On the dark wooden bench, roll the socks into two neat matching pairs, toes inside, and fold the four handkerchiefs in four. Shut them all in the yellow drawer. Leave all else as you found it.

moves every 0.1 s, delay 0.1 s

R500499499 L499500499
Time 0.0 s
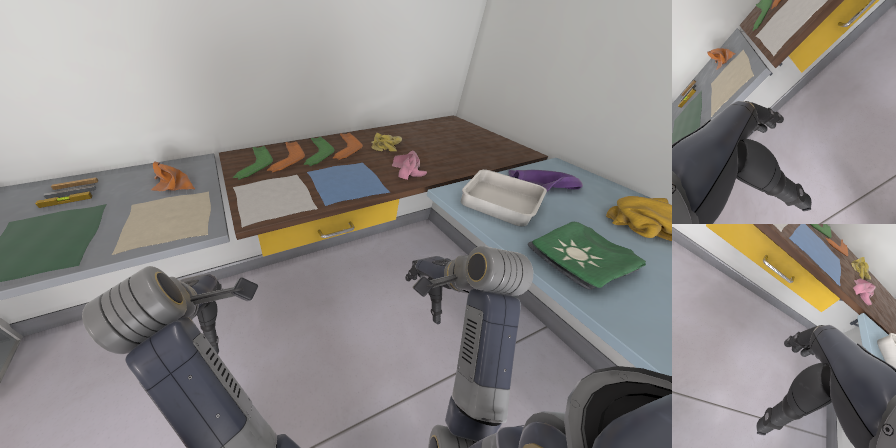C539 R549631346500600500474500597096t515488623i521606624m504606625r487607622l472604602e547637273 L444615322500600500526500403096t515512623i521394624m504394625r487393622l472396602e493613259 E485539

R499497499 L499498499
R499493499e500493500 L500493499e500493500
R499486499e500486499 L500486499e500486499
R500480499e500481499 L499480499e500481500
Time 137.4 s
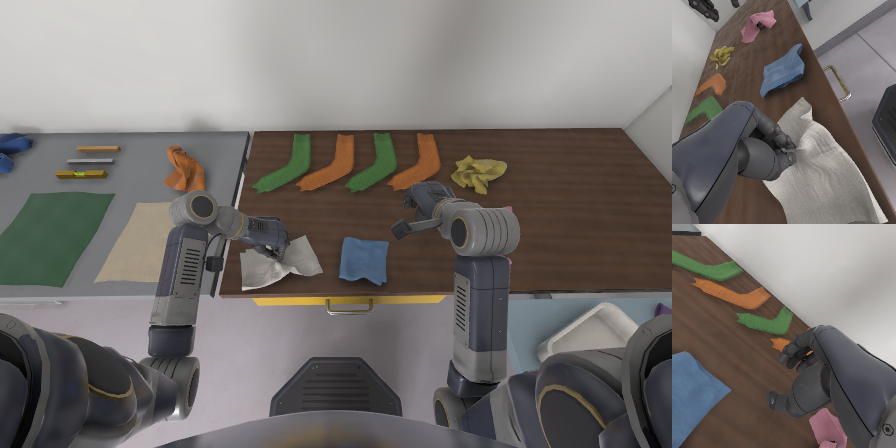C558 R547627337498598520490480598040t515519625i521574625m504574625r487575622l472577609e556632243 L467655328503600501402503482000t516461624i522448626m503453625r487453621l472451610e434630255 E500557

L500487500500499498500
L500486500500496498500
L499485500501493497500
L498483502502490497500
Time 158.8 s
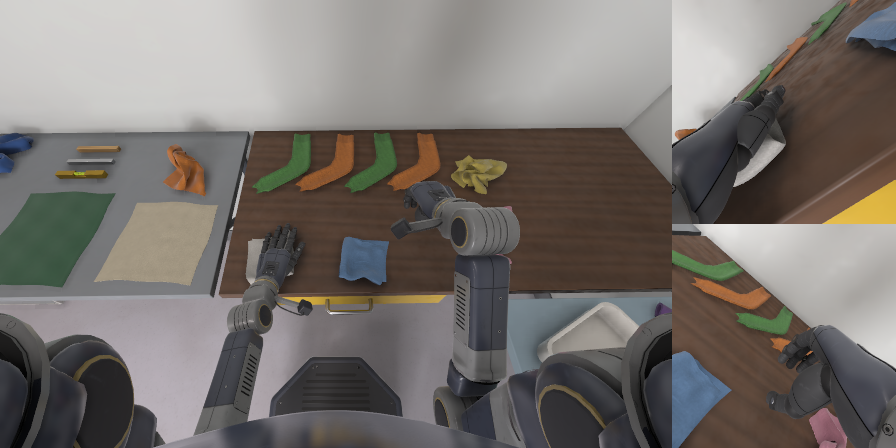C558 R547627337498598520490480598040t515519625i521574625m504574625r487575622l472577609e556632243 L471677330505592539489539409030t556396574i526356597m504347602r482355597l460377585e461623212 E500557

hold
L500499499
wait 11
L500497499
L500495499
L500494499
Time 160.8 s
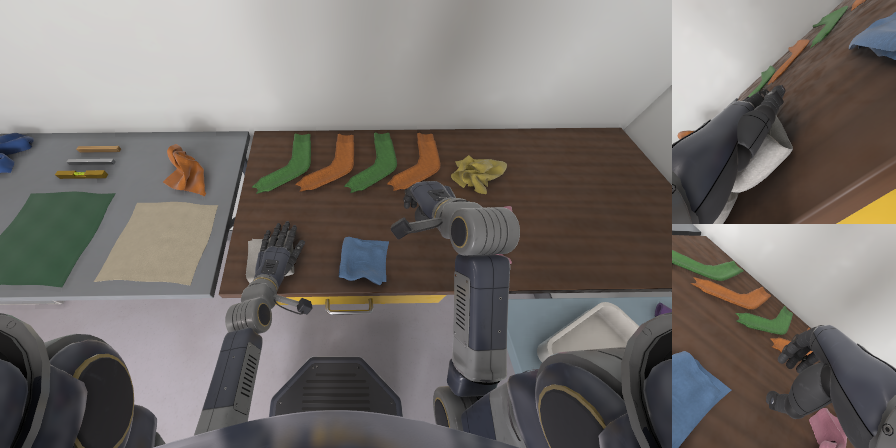C558 R547627337498598520490480598040t515519625i521574625m504574625r487575622l472577609e556632243 L471674330505592539489539409030t556396574i526356597m504347602r482355597l460377585e462623211 E500557

L499487499e506498499
L499485499e507498499
L499484499e505498499
L499481500499502500500e500500501
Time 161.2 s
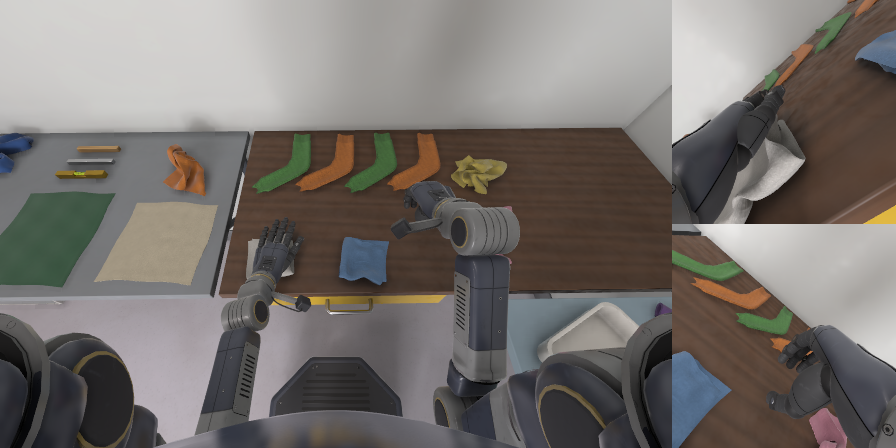C558 R547627337498598520491480598040t515519625i521574625m504574625r487575622l472577609e556632243 L470668330505592539489539409030t556396574i526356597m504347602r482355597l460377585e465622210 E500557

L497479502498504501500e496503505
L494478505498505501500e492507510
L492477508497506501500e490510516
L489475512497507501500
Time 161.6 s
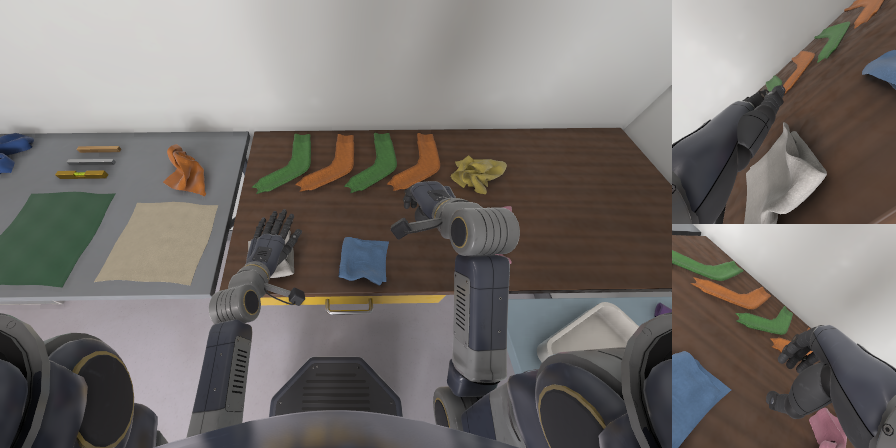C558 R547627337498598520490480598040t515519625i521574625m504574625r487575622l472577609e556633243 L469659332506593536483536408030t556396574i526356597m505347602r482355597l460377585e462625214 E500557

L487474514497507500500
L486475516496506500500
L485476517497505501500
L485477517497505501500
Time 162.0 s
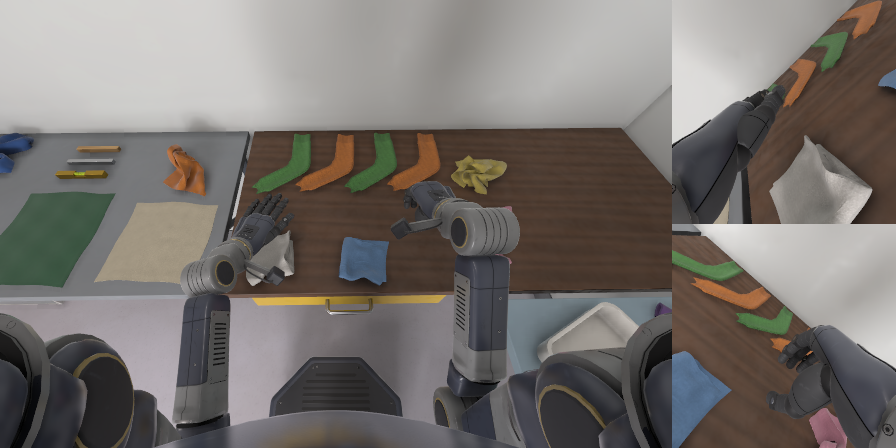C558 R547627337498598520491480598040t515519625i521574625m504574625r487575622l472577609e556632243 L463648339508595530473531409030t556396574i526356597m505347602r482355597l460377585e456630229 E500557

L485478517498505500500
L486480516498504500500
L487482514498504501500
L489484512498503501500
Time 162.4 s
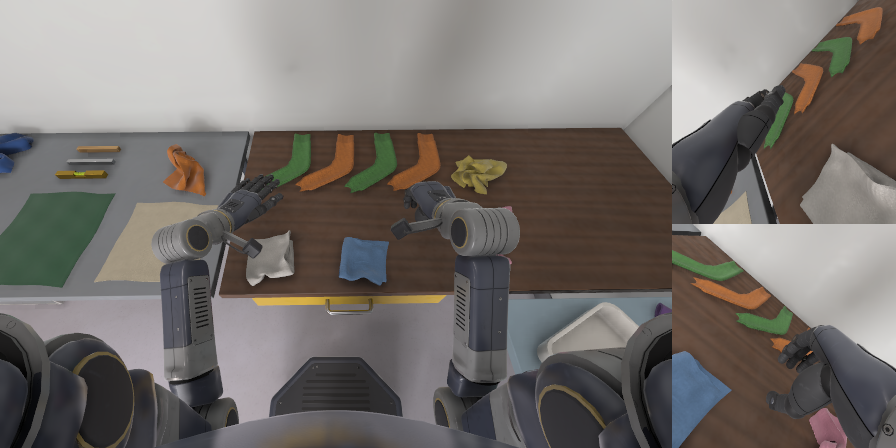C558 R547627337498598520490480598040t515519625i521574625m504574625r487575622l472577609e556632243 L457639346509596526466528410030t556396574i526356597m505347602r482355597l460377585e450632244 E500557

L490486511499502500500
L491487510499502500500
L492489509499502500500
L495493505500502500500
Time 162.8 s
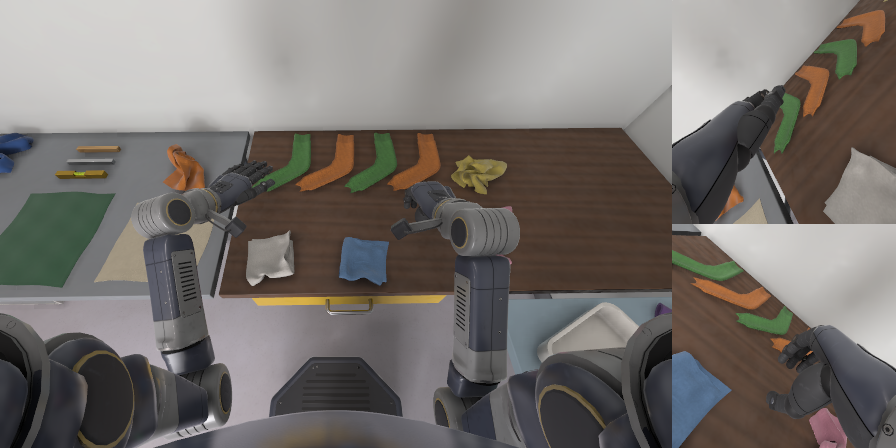C558 R547627337498598520490480598040t515519625i521574625m504574625r487575622l472577609e556632243 L453633351510597523463525411030t556396574i526356597m505347602r482355597l460377585e446632254 E500557

hold
L500499499
L501499499
hold
hold
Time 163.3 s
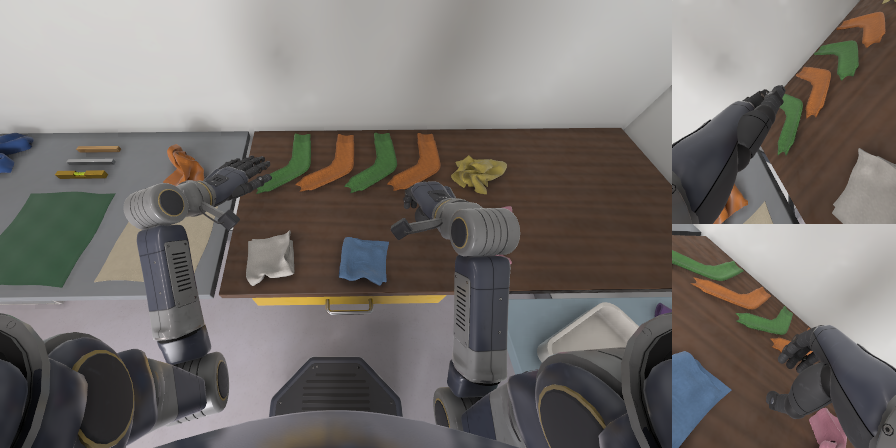C558 R547627337498598520490480598040t515519625i521574625m504574625r487575622l472577609e556632243 L452632352510597523462525411030t556396574i526356597m505347602r482355597l460377585e446632255 E500557

B503501500
B513502500
B526504500
B538507500
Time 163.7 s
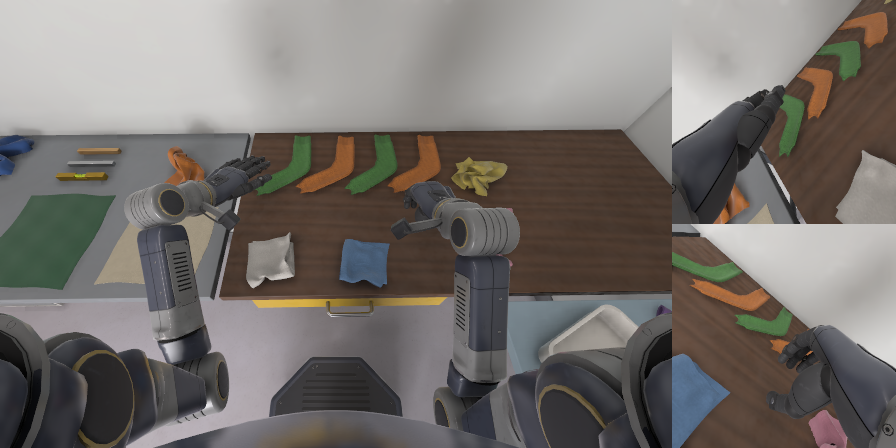C557 R547627340498598521491479597040t515519625i521574625m504574625r487575622l472577609e555633248 L452631356510597524462526411030t556396574i526356597m505347602r482355597l460377585e445632260 E500557

B546508500
L499502503499500500500 B550508500
B549508500
B543508500
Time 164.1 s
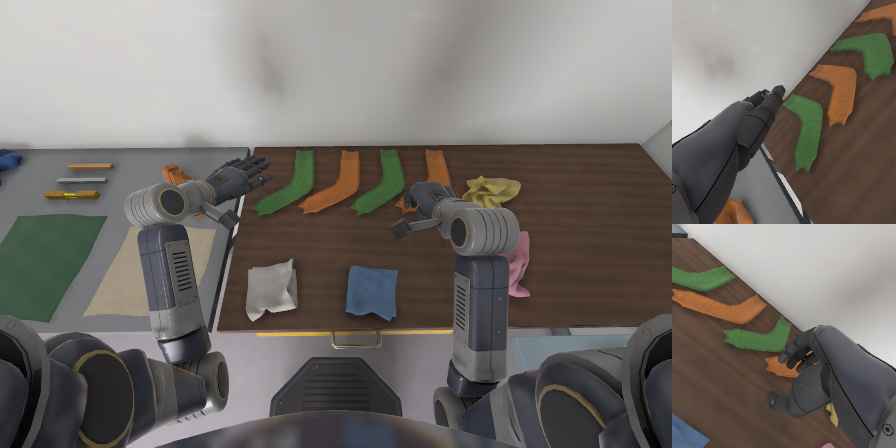C557 R541627343498598519489480597040t515519625i521574625m504574625r487575622l472577609e551632248 L446632357510597523463525411030t556396574i526356597m505347602r482355597l460377585e440631259 E500557

B533506500
B520503500
B508501500
hold
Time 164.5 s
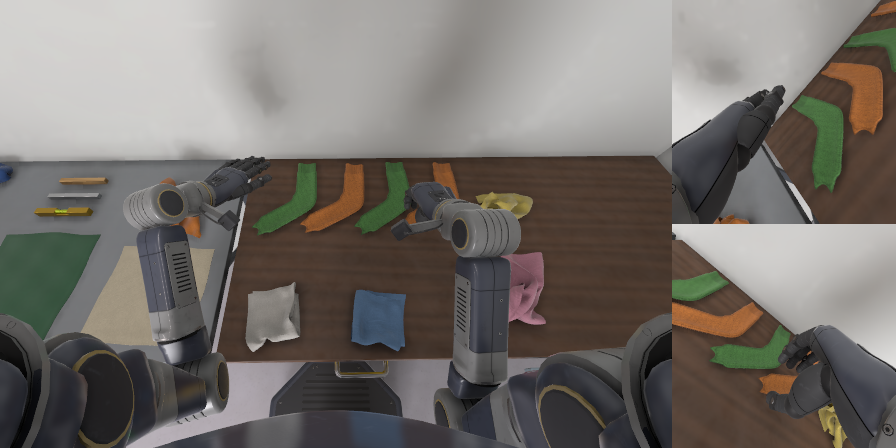C558 R542629334498598520490480598040t515519625i521574625m504574625r487575622l472577609e551634239 L447634349510597523462525411030t556396574i526356597m505347602r482355597l460377585e441633251 E500557

hold
hold
hold
hold
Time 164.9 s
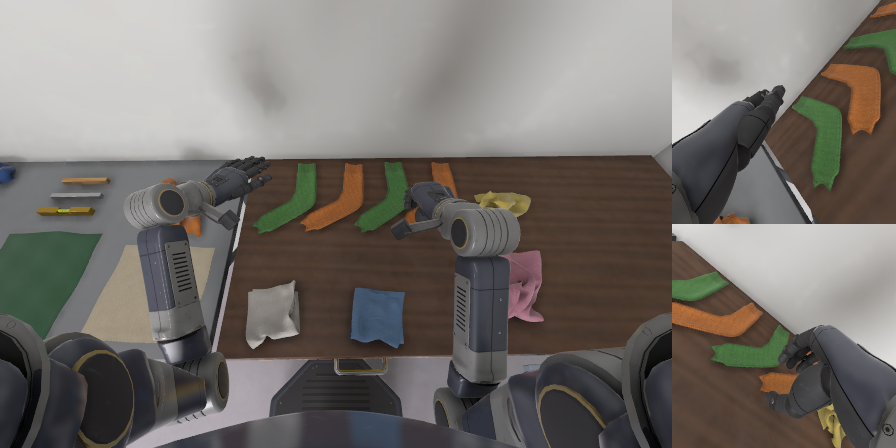C557 R540630341498598520490480597040t515519625i521574625m504574625r487575622l472577609e550635247 L445635355510597523462525411030t556396574i526356597m505347602r482355597l460377585e439635259 E500557

hold
hold
hold
hold
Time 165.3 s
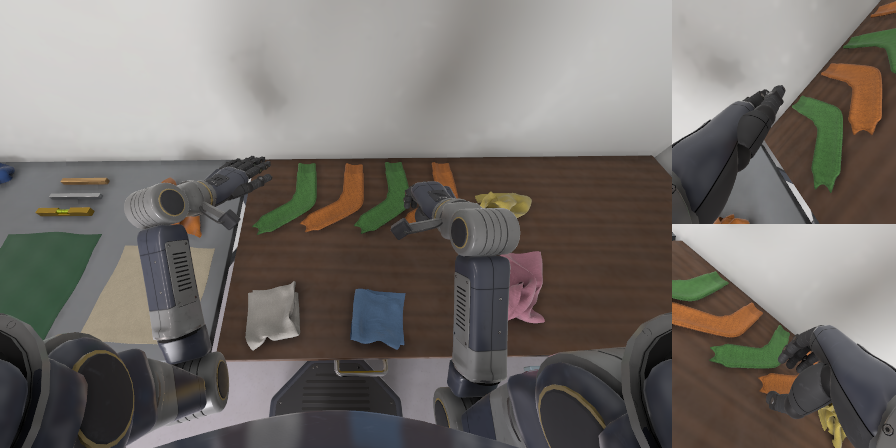C558 R542629335498598520490480597040t515519625i521574625m504574625r487575622l472577609e551634241 L447634349510597523462525411030t556396574i526356597m505347602r482355597l460377585e441633253 E500557

hold
Lt512509505i499506506m500503503r500501501
Lt523535522i497517516m500514512r501504505l501502502
Lt511565539i496525520m499528519r503518515l503504505
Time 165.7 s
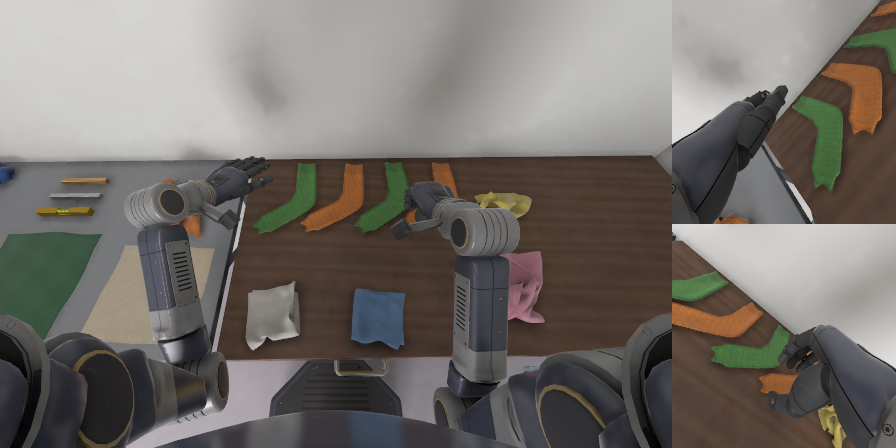C558 R542629335498598520490480597040t515519625i521574625m504574625r487575622l472577609e551634241 L447634350510597523462525411035t569407581i525364605m505352607r482356599l460378586e441633253 E500557

Lt474586544i496530519m499535516r504525517l507509510
Lt445580528m500529511r504530516l510518515
Lt451548510m500518504r502518508l508513511
Lt474526498i500504502r501511505
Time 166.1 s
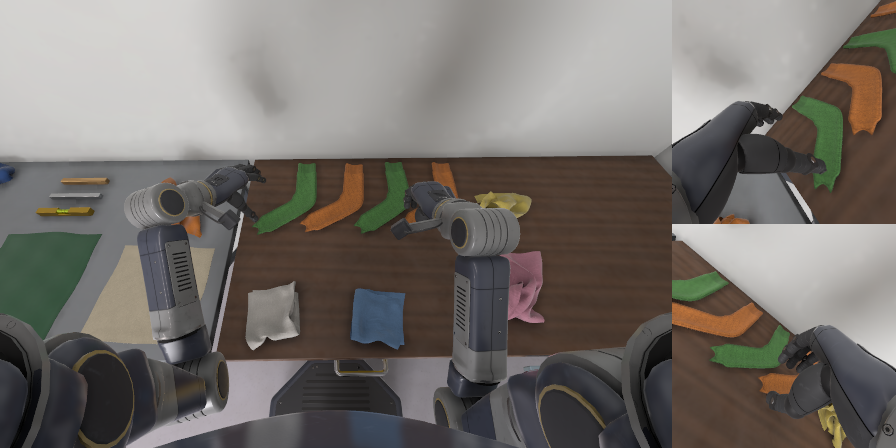C557 R540630340498598520490480597040t515519625i521574625m504574625r487575622l472577609e550635246 L445635355510597523462525411095t528501626i521393623m504390625r487388620l471393600e440635258 E500557

Lt490511497m500504500l501502502
Lt493506498l501501501
Lr500501500
R500500500 L501499499t497490501i500505501m500506500r500506500l501504502
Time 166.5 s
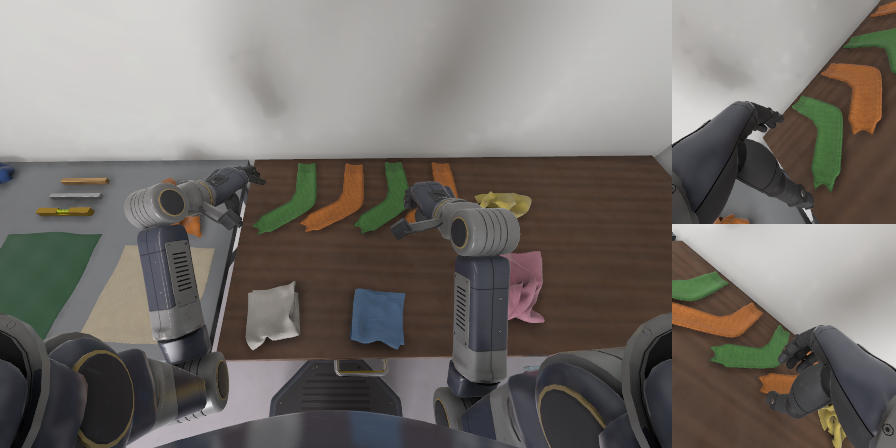C558 R542629335498598520490480597040t515519625i521574625m504574625r487575622l472577609e551634241 L447634350510597523462525411096t516512623i521394624m504394625r487393622l472395602e441633253 E500557

R497500506 L505500500500501500500t499483501i500512501m500513500r500512500l501509505
R495500511499501500500 L509501501499503501500t499485501i500514501m500513501r500512500
R494501514 L511502502499503501500t500488500i500512500m500513500r500511500l500506503
R493502515 L511501502499503501500t500487500i500511500m500512500r500512500l500508503
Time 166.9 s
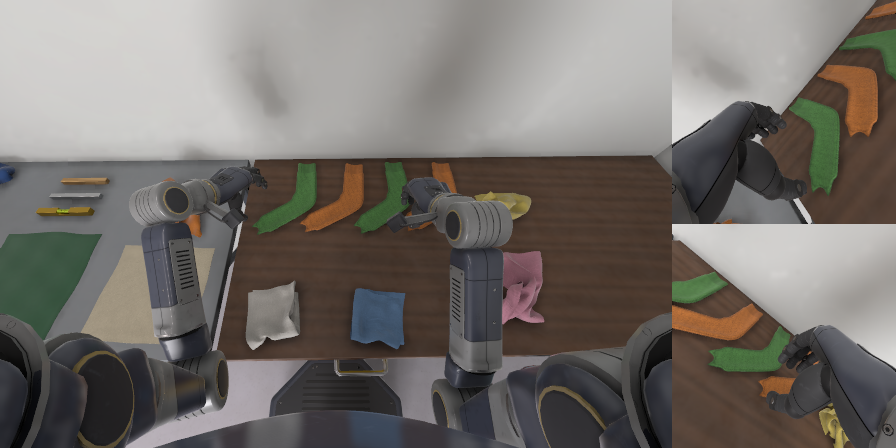C557 R539631345498598519491481598040t515519625i521574625m504574625r487575622l472577609e550635252 L449636355509597522459524412070t515495624i521410626m504409625r487407622l472404607e439634259 E500557

R493501515499500500500 L512501501499503501500t500487500i500511500m500512500r500512500l500510503
R493501516 L513502501499504501500t500495500i500512500m500512500r500512500l500510501
R492502517499501500500 L514502502499504501500t500497500i500505500m500505500r500506500l500512500
R491502518499501500500 L514502503499504501500t500498500i500505500m500505500r500505500l500505500
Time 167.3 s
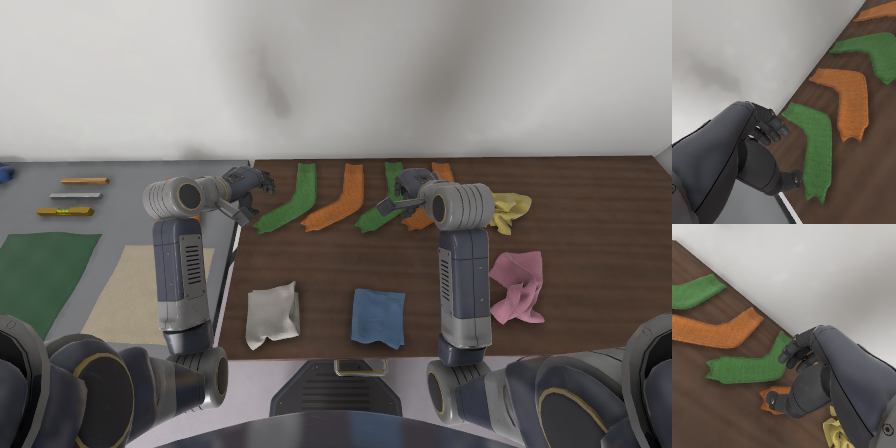C558 R537630347498599517491483598040t515519625i521574625m504574625r487575622l472577609e550633254 L455635351509598519454521414046t515484624i521423626m504423625r487421622l472418609e440633256 E500557

R491502520499501500500 L515502503499505501500r500504500l500505500
R491503522499501500500 L516503502499505501500t500501500i500501500m500501500
R490504523499501500500 L517503502499506501500t500491498i500506499m500503499
R489504524499501500500 L518504503498506501500t500499500i500501500m500501500
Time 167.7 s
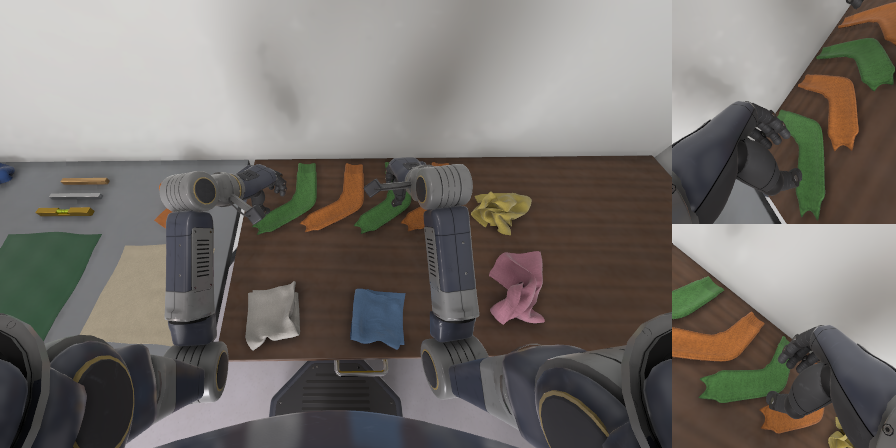C558 R532632357498599515493485599040t515519625i521574625m504574625r487575622l472577609e548631263 L462637353509598517447519417040t515481624i521426625m504425625r487425622l472423609e440632259 E500557

R489504525498502500500 L519504503498506502500t500493499i500504499m500503499
R489505525498502500500 L519504503498507502500t500502500i500498500m500499500
R488506526498501500500 L519505503498507502500t500502500
R489506526498501500500 L518506503498507502500
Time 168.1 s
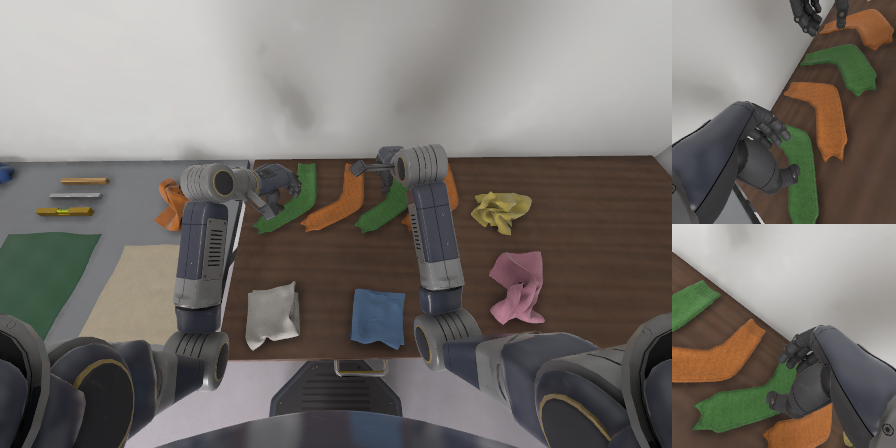C558 R527635369499599511495489599040t515519625i521574625m504574625r487575622l472577609e546628273 L471639354507599512438514423037t515479624i521427625m504426625r487425622l472423609e439631264 E500557

R489506525499502500500 L518506503498508501500t500502501
R489507524499502500500 L517506503498508501500
R489508524498501499500 L516506503498508502500
R490508523498502499500 L515506502498508502500
